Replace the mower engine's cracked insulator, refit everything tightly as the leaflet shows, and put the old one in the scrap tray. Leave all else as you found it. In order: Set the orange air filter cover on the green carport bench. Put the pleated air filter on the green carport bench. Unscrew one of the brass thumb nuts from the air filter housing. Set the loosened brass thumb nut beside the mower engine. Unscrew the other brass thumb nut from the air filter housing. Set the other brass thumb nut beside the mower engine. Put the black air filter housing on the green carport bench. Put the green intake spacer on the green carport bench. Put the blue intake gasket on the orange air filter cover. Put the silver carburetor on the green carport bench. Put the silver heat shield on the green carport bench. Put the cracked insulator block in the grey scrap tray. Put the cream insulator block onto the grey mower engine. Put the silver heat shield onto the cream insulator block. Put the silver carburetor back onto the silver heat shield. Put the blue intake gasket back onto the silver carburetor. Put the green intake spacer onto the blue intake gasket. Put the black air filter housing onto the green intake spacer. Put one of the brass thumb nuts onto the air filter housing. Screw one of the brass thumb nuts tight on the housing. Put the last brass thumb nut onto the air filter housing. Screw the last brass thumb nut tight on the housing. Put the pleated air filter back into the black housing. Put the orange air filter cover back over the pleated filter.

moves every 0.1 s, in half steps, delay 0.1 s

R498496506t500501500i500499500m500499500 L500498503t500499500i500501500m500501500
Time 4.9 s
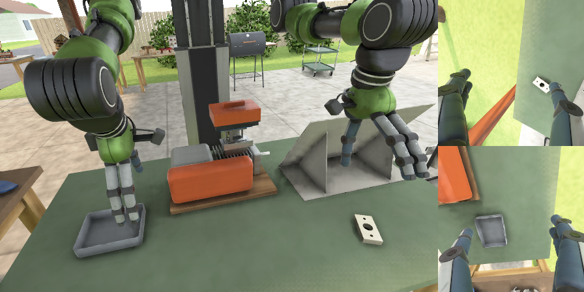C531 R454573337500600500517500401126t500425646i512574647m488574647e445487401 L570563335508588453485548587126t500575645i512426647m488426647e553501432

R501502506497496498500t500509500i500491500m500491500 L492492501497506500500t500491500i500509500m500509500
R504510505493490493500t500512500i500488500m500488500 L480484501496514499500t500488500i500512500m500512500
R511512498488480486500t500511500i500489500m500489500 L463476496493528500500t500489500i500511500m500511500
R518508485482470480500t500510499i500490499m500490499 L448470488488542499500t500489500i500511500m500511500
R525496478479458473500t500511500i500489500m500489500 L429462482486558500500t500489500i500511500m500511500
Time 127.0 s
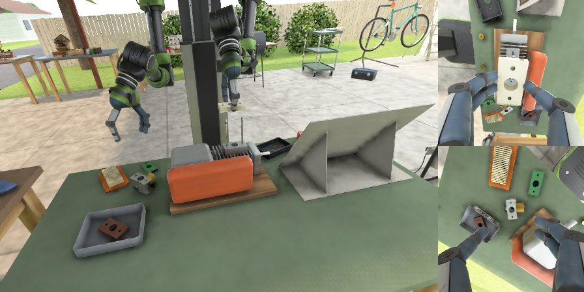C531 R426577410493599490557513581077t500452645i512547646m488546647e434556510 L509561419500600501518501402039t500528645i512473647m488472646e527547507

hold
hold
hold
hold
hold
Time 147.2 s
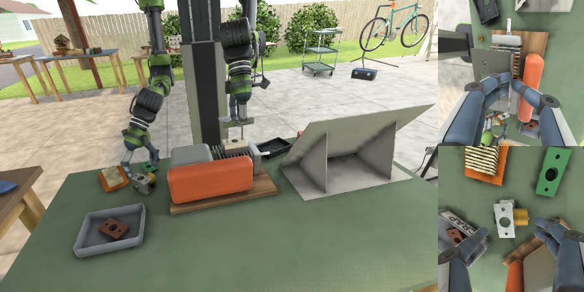C531 R428611408493599490555512583077t500452645i512547646m488547647e434557514 L513571406496598521517521404000t500507644i512493646m488494646e529537493

L502498504
L499498504
L498498503
L497498500
L500498500
L503498500
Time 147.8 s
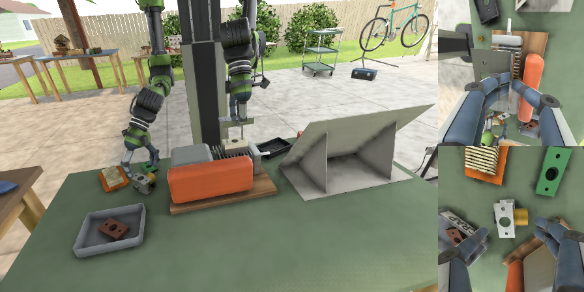C531 R428612407493599490555512583077t500452645i512547646m488547647e434557514 L513571406496598521517521404000t500508644i512493646m488494646e529538493

hold
hold
hold
R500514500 L503514502
R498530499499502502500 L503530502497500500500
R498542499 L502548504
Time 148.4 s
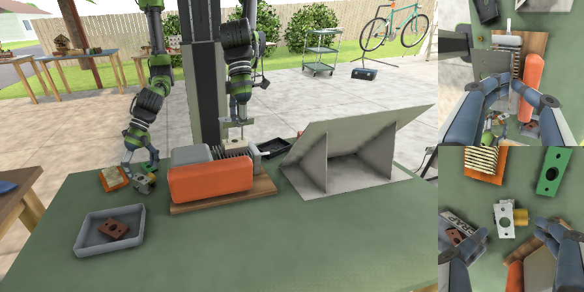C531 R428613407493599490555512583077t500452645i512547646m488547647e434557514 L513571406496598521517521404000t500507644i512493646m488494646e529538493

R500542500 L500560503494500501500
R502536501 L501566506
R502530501 L502568504494500501500
R502520501 L500560503
L502554504496500502500
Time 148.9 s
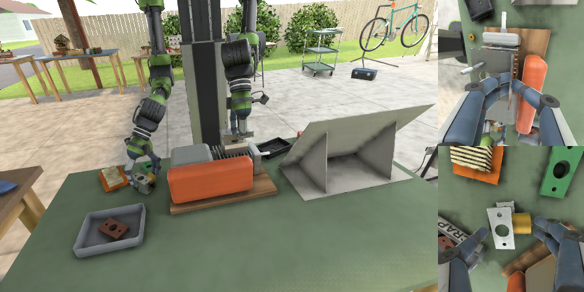C531 R428620407493599490556512582077t500452645i512547646m488547647e434557513 L513584406496598518517519403000t500508644i512493646m488494646e530540496

L500538503
L500526503497500500500
R500498503 L500514503
hold
hold
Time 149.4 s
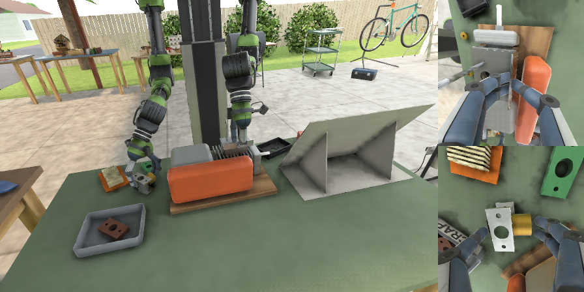C531 R428621407493599490556512582077t500452645i512547646m488547647e434557513 L513591406495599516517517403000t500508644i512493646m488494646e530542499

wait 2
Rt500505500i500495500m500496500 Lt500484492i500515493m500515493
Rt500506500i500494500m500495500 L500496503t500494498i500505498m500505498
Rm500495500 L500494503t500501500i500499500m500499500
Rt500505500i500495500m500495500 Lt500502500i500498500m500498500
Rt500505500i500495500m500495500 L500490503t500503500i500497500m500497500
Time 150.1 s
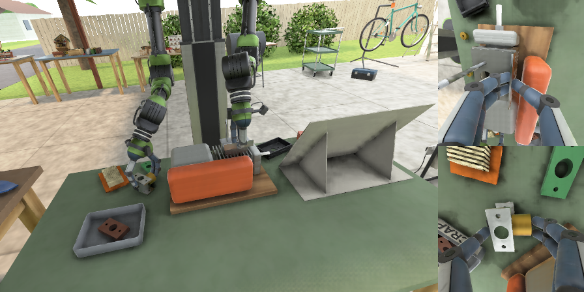C531 R428621407493599490556512582068t500457645i512542646m488543647e434557513 L513591406495599516517517403000t500509645i512492646m488493647e530542499

Rt500505500i500495500m500495500 L502486501t500504499i500496499m500496499
Rt500502500i500498500m500499500 L502480501t500510500i500491500m500490500
Rt500507500i500495500m500495500 L500476503t500508500
Rt500512498i500491499m500491499 L500476503t500506501i500494501
Rt500514498i500489499m500489499 L500478503
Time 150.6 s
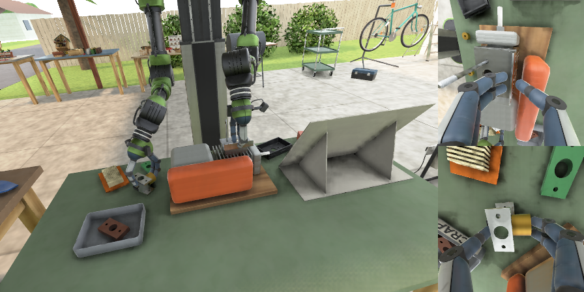C531 R428621407493599490556512582063t500460645i512540646m488540647e434557513 L513588406495599516517517403017t500518645i512484646m488484647e530542498

Rt500514498i500488499m500488499 L500484503i500498500
Lm500499500
hold
hold
L502498501
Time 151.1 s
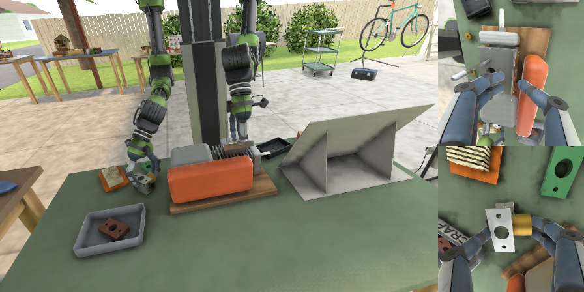C531 R428621407493599490556512582061t500462645i512539647m488540647e434557513 L513585406495599516517517403022t500520645i512481646m488481647e530542498

hold
L502496501t500505500i500496500m500496500
R500486503 L500482503t500513500i500487500m500487500
R502470501 L500462503
R502438501 L500442503
R505408503 L500428503
R512378504500496500500 L500422503
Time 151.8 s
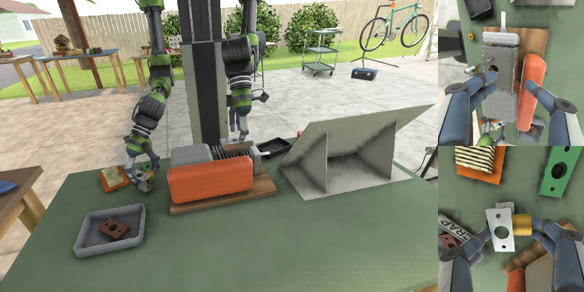C531 R428616407493599490556513582060t500462645i512539647m488539647e434557513 L513579406495599516517517403047t500532645i512469647m488469647e530541497

R520362507501494498500 L505422506500498500500
R533354508501490498500 L528432519500488500500
R544354511501488498500 L554448535498478499500
R561358513500484500500 L582466554496466499500
R575364515500480500500 L600482567494458498500
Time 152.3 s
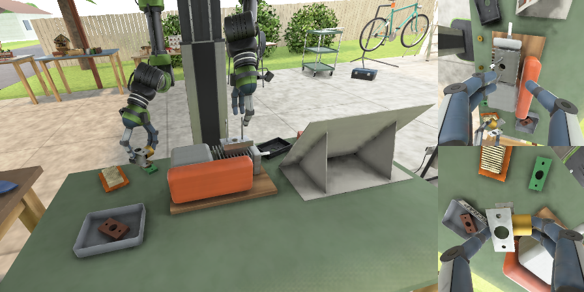C531 R433590408494599490552512585060t500462645i512539647m488539647e434557513 L518566409494599515524516404048t500533645i512468646m488468647e530540496

R591374520500476500500 L609492574495452497500
R602386522503472500500 L613498576495450497500
R615400524503468500500 L613504576496450495500
R624416525503464500500 L613506576496450495500
R633430527503462500500 L613510576496450495500
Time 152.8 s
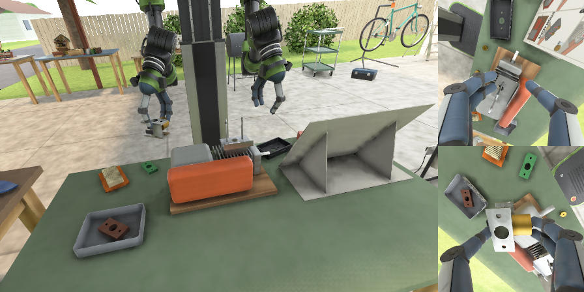C531 R452567412496599489536512593060t500462645i512539647m488539647e439555507 L539565423492599508554511416048t500533645i512468646m488468647e538548508

R639442528501462498500 L613512576496450495500
R643454529501460498500 L613516576497450493500
R645464530501460498500 L613518576499450494500
R648474530503458500500 L611524575499450494500
R648482530503458500500 L611530575497450493500
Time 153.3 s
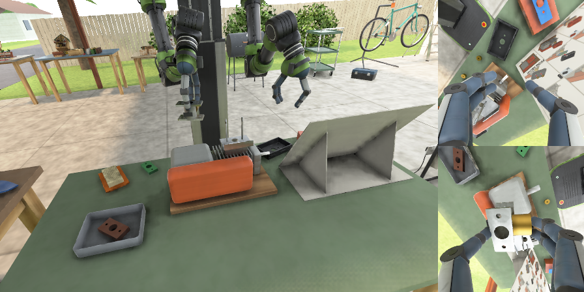C531 R480557417498599489509511599060t500462645i512539647m488539647e447553503 L562568437493600503579508440048t500533645i512468646m488468647e543553520

R646492531503458500500 L611538575497452493500
R638502530501460498500 L609546574499452492500
R609518525501470498500 L607556574500452493500
R573530517501480498500 L602568571500454493500
R539528510501488498500 L594584565500458493500
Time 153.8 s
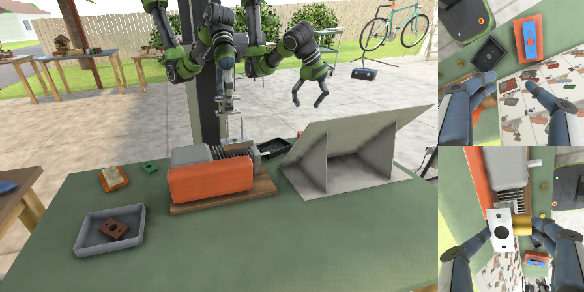C531 R507557422501600491484509598060t500462645i512539647m488539647e457550501 L584577452496600500595504469048t500533645i512468646m488468647e546556531

L582598557500462493500
L563610546499470494500
L546616535501478496500
L528606522500486497500
L515588513
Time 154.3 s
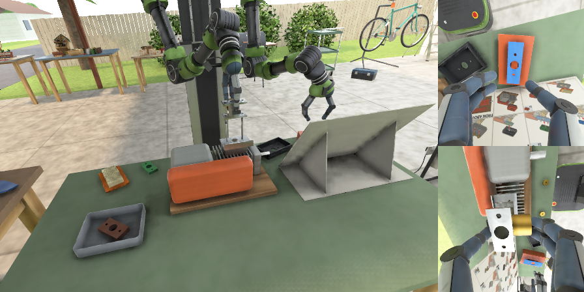C531 R510560422501600491480509598060t500462645i512539647m488539647e458550502 L599598461499600500600501491048t500533645i512468646m488468647e546558539

L504556508
hold
hold
hold
hold
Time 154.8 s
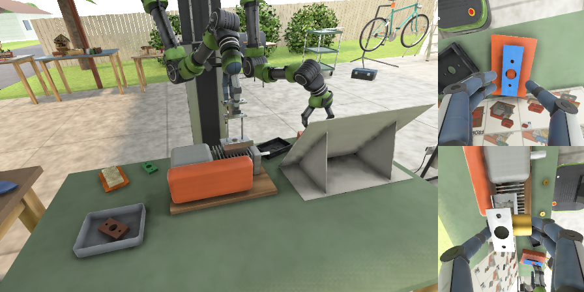C531 R510560422502600491480509598060t500462645i512539647m488539647e458550502 L600607462499600500600501494048t500533645i512468646m488468647e545558541

hold
hold
L497498500
R496496502 L496498499
hold
hold
R497498500
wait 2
R499498502
R500500503499500502500
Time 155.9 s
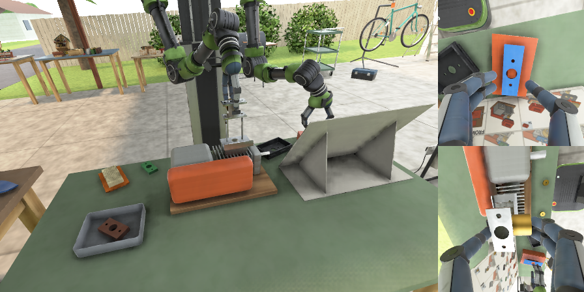C531 R510560422502600491480509598060t500462645i512539647m488539647e458550502 L600607462499600500600501493048t500533645i512468646m488468647e545558541

R500502503
R499504502
R499506502
R499508502
R499508502
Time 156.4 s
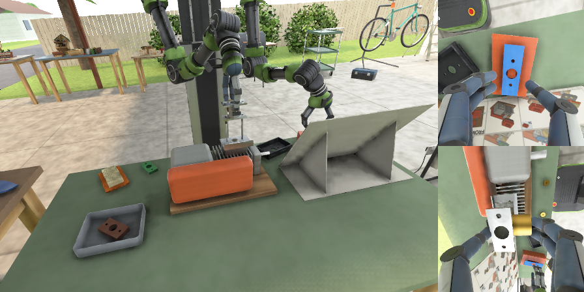C531 R510561422501600491480509598060t500462645i512539647m488539647e458550502 L600607462499600500600501493048t500533645i512468646m488468647e545558541

R498508503
hold
hold
R497498500
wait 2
R499512502 L500514503
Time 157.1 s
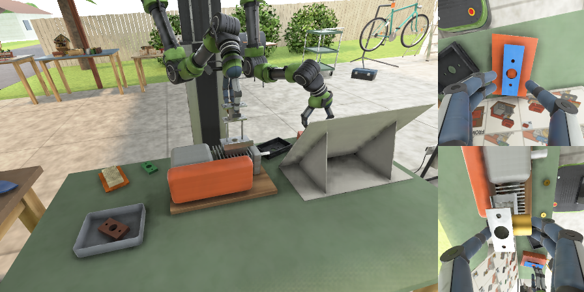C531 R510563422501600491480509598060t500462645i512539647m488539647e457550503 L600607462499600500600501493048t500533645i512468646m488468647e545558541

R498530503 L499530504
R498548503 L499542504
R498558503 L499542504
R496564502 L499536502
R497564500 L499530502
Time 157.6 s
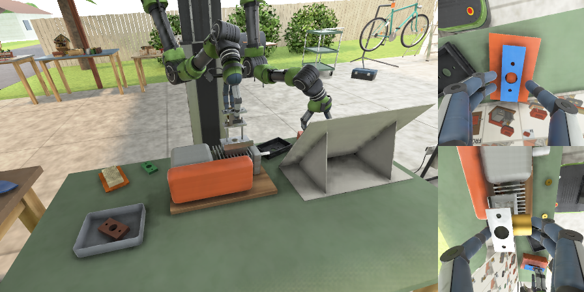C531 R510569422501600491480509598060t500462645i512539647m488539647e455552504 L600613462499600500600501493048t500533645i512468646m488468647e545558542

R497560500 L499520502
R499550502
R499536502498500499500
R498524503
R498514503
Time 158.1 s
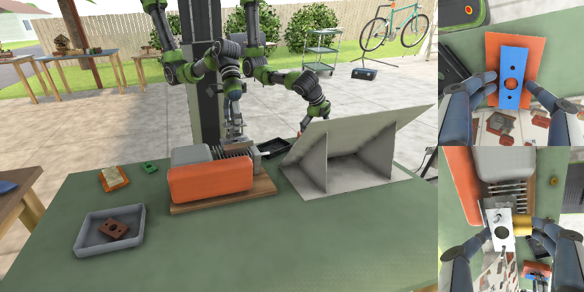C531 R510581422501600491480509598060t500462645i512540647m488540647e453553507 L600617462499600500600501493048t500533645i512468646m488468647e545558542

hold
R499500502
hold
hold
Rt500506499i500494499m500494499 Lt500495500i500505500m500505500
Rt500499500i500499500m500499500
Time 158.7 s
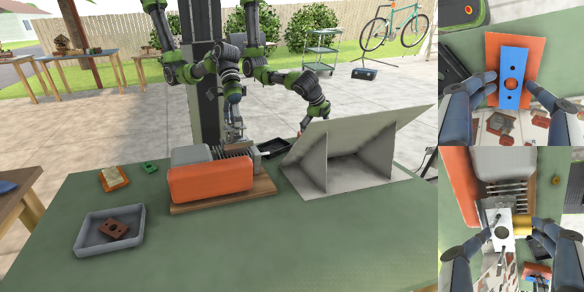C531 R510583422501600490480510598060t500462645i512540647m488540647e452553508 L600617462499600500600500493048t500533645i512468646m488468647e545558542

R499496502t500498500i500502500m500502500 Lt500495500i500505500m500505500
R499494502t500498500i500503500m500503500 Lt500495500i500505500m500506500
R499490502t500497500i500504500m500504500 Lt500495500i500505500m500506500
R499484502t500492500i500507500m500507500 Lt500500501i500505500m500506500
R498478503i500505500m500505500 Lt500497499i500502499m500502499
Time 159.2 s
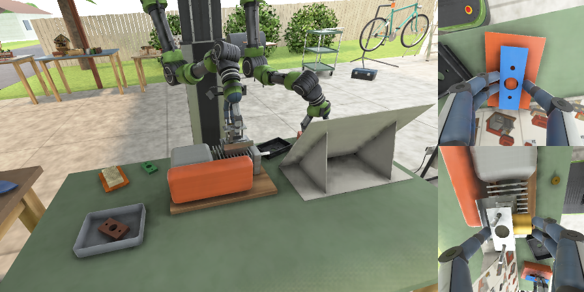C531 R510582422501600490480510598068t500458645i512543647m488543647e452553508 L600617462499600500600501493035t500527646i512474647m488475647e545558542

R498474503 Lt500492498i500504499m500505498
R498474503 Lt500488496i500506498m500507497
R497476500 Lt500488496i500507498m500508497
R497482500 Li500508498m500509498
Li500509498m500510498
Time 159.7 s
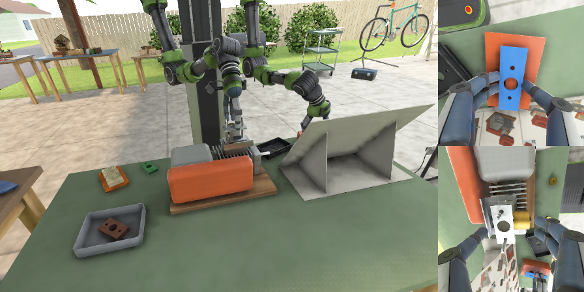C531 R510577422501600490480510597078t500452645i512547647m488547647e453553507 L600617462499600500600501493033t500525645i512475646m488475646e545558542

hold
R499498502
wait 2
R499484502t500509501i500492500m500492500 L499486502
R499470502t500513501i500488500m500489500 L497470500
R499452502t500512500i500488500m500489500 L496440499
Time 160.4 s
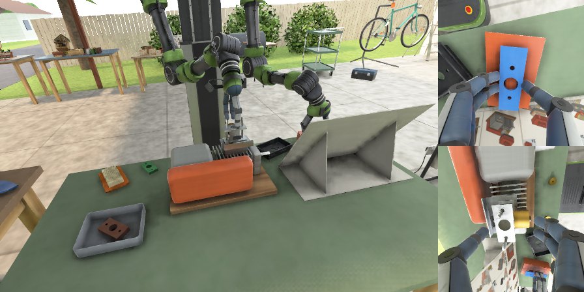C531 R510576422501600490480510598071t500456646i512544647m488544647e454553507 L600616462499600500600501494033t500525645i512475646m488475647e545558542

R492444504500502500500t500502500i500499500m500499500 L490412498500502500500
R465444508502512501500t500506499i500495499m500495499 L479386492500508500500
R432454511502522501500t500502500i500499500m500499500 L466372486500514500500
R396470516503534500500t500506499i500495499m500495499 L447370478500522500500
R371484520504542501500t500500501i500498500m500497500 L431374469500528500500
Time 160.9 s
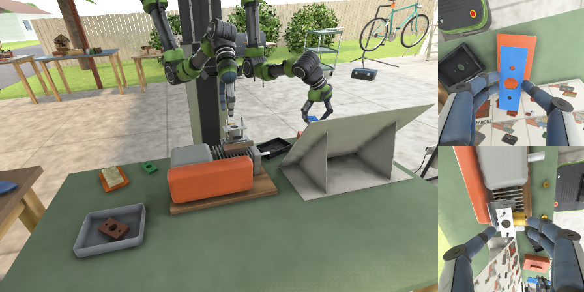C531 R505566423500600491487509599052t500466645i512535646m488536647e454552505 L597597461500600499599500489033t500525645i512475646m488475647e545558541

R359496521506548499500t500503500i500497500 L413386461502534501500
R355504523506550499500t500498500i500500501 L400398455502540501500
R353512522506550499500 L391414451502546501500
R355516523504550501500t500498500 L384426446502548501500
R355524523504550501500 L380440445500550500500
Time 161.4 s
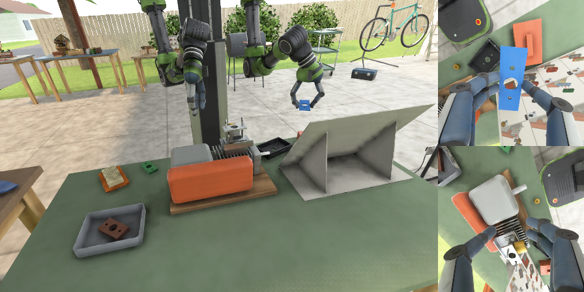C531 R477566427499600494519506598050t500466645i512533647m488533646e445556511 L579577452500600500593500464033t500525645i512475646m488475647e545557535

R356530524504550501500 L376450443499552502500
R359542524504550501500 L376460443499552502500
R362552523503548500500 L378468441500552503500
R370564522503544500500 L378474441500552503500
R376574521503542500500 L378478441500550503500
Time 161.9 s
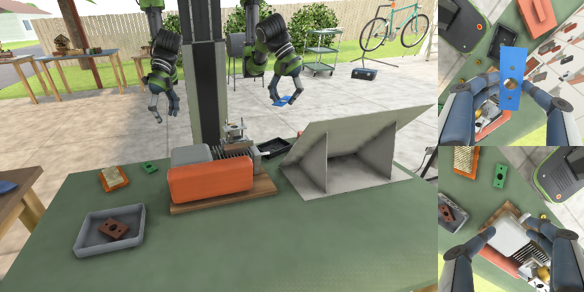C531 R449574431499600498551503586050t500466646i512534647m488533646e436558520 L555568440500600501575500434033t500525645i512475646m488475647e541556527

R387590519503538500500 L376484443499550502500
R398602517503536500500 L378488444499550502500
R415616517501530498500 L378492444499552502500
R432624514500524500500 L379494443499552502500
R450632512500518500500 L381498444499552502500
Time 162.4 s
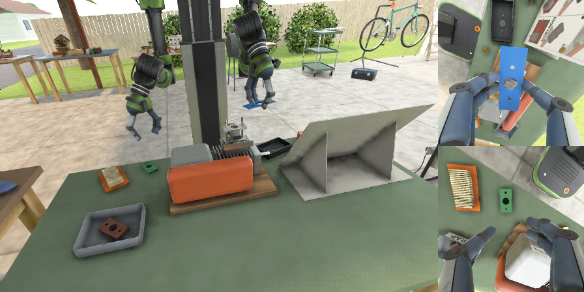C531 R428593434500600500570500571050t500466646i512533647m488533647e432559529 L530565428500600501548501412033t500525645i512475646m488475647e535553518

R465630508500512500500 L386506447499548502500
R478616507 L409520459499538502500
R489592505 L438532474499526502500
R497558505 L468528487
R500528503 L486516495
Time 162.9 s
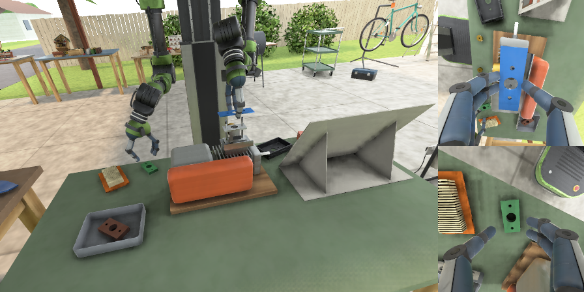C531 R422617435500600501575499566050t500466646i512533647m488533647e432559533 L511568419500600502522501402033t500525645i512475647m488475647e529549511

hold
hold
hold
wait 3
R503498502 L505498503
hold
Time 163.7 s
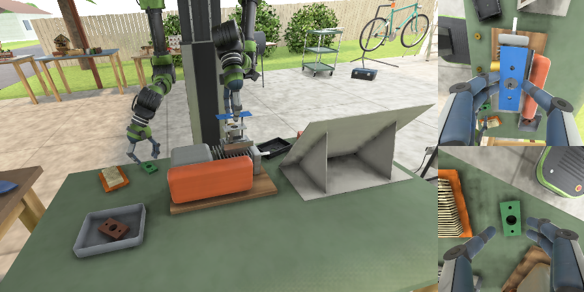C531 R422619435500600500575500566050t500466646i512533647m488533647e432559533 L510570419499600501520501402033t500525645i512475647m488475647e529549511

hold
hold
hold
L500502503501502498500
L499504502502502497500
L499506502
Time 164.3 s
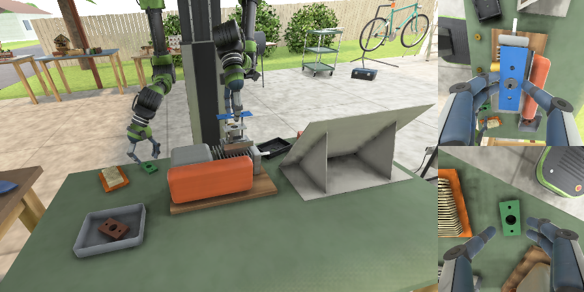C531 R422619435500600500575500566050t500466646i512533647m488533647e432559533 L511570419500600501520501402033t500525645i512475647m488475647e529549511

L499508502
L502508501t500491498i500510497m500510497
L500508503
L500508503
L500508503
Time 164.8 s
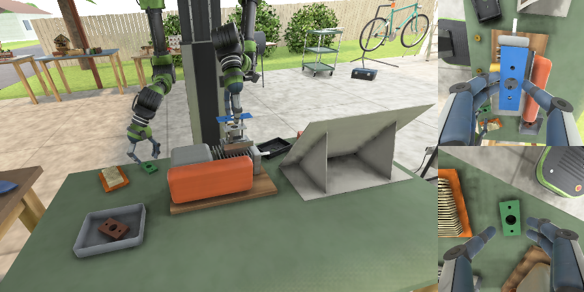C531 R422619435500600500575500566050t500466646i512533647m488533647e432559533 L511572419501600502520502402033t500526645i512475646m488476646e529549511

hold
hold
hold
hold
hold
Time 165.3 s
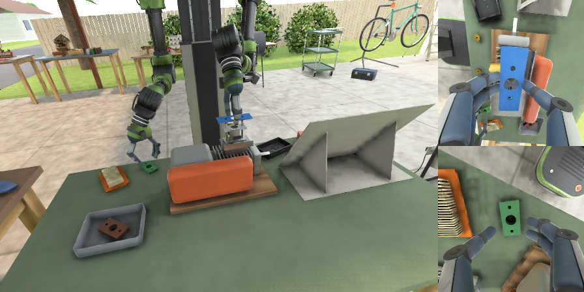C531 R422619435500600500575500566050t500466646i512533647m488533647e432559533 L511573419501600502520502402033t500526645i512476646m488476646e529549512

L502500501
L501500498
L503500500
L504500501
L505498503t500492498i500504500m500505499
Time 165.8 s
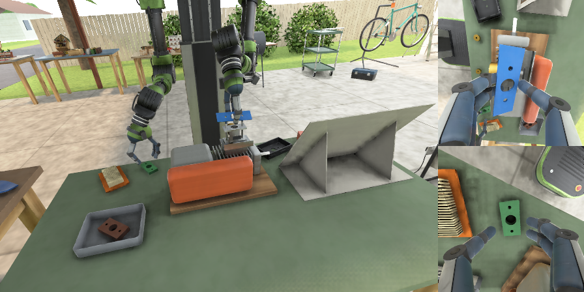C531 R422619435500600500575500566050t500466646i512533647m488533647e432559533 L511573418501600502520502402019t500519643i512482644m488483644e529549511

L503498507i500503501m500504500
L501498508t500495499i500503500
L499498509t500496499i500503500m500504500
L497498505t500496500i500503500
L496498502t500496500i500503500m500503500
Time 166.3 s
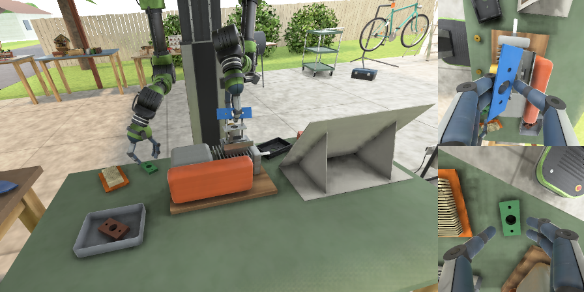C531 R422619435500600500575500566050t500466646i512533647m488533647e432559533 L511573419501600502520502402007t500512642i512487644m488488644e529550512

L496498499i500503500m500503500
L497498498t500496499i500504499m500504499
L500498497t500496499m500505499
L504498498t500496499i500503499m500505499
L504500501m500506499
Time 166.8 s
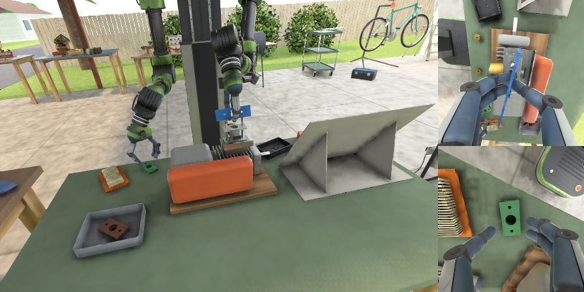C531 R422619435500600500575500566050t500466646i512533647m488533647e432559533 L510573419501600502519502402001t500508642i512491644m488489645e529549512

L503500502i500502500
L502500504t500497499i500502500m500507498
Lt500496499
Li500502500m500507498
hold
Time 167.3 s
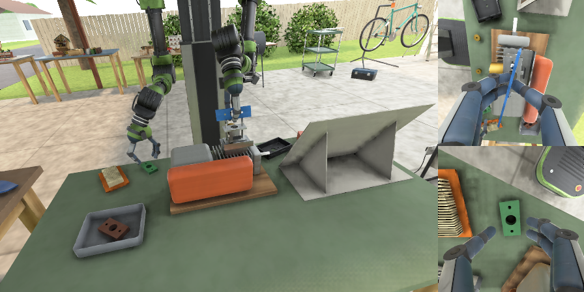C531 R422619435500600500575500566050t500466646i512533647m488533647e432559533 L510573419501600502519502402000t500508643i512492644m488490645e529549512

Lt500495498i500503499m500508497
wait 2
L502492501
L502486501
L502478501
L502476501
L502474501
